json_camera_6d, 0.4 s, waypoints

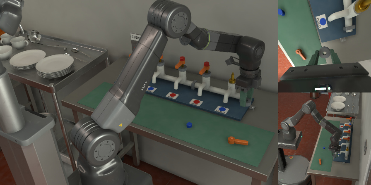R 418 31 1331, 9 83 55, 69 -45 57, 39. Base. Camera 894, -9 -83 -55
{"arm": {"position": [0.418, 0.031, 1.331], "rotation": [-0.721, -0.322, 0.614, 0.687, -0.450, 0.571], "gripper": 0.039}, "base": [0.000, 0.000, 0.000]}

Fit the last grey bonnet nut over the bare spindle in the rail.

{"arm": {"position": [0.403, -0.064, 1.373], "rotation": [-0.996, 0.053, 0.077, 0.035, -0.552, 0.833], "gripper": 0.030}, "base": [0.000, 0.000, 0.000]}
